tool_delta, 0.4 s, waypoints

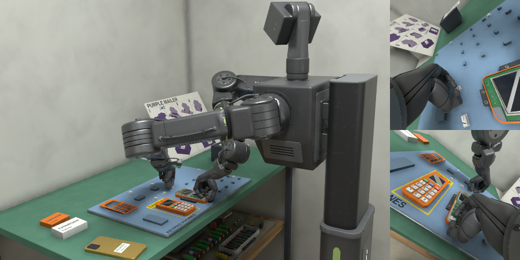R 15 526 1218, -9 99 -11, -81 -1 59, 4, tips 15 27 90, 15 51 92, 5 36 61, -8 34 55, -18 33 49. L -108 534 1349, 0 100 0, -22 0 -98, 0, tips 15 -30 90, 15 -47 92, 6 -37 59, -8 -35 52, -18 -34 47. Base. Camera 545, -1 23 97, 100 3 0

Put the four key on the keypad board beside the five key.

R501500494500500500501t499500500i500500500m500500501r500499501l500500501 L501500494t501497499i500502499m500500500r500500500l500500500 B500500500
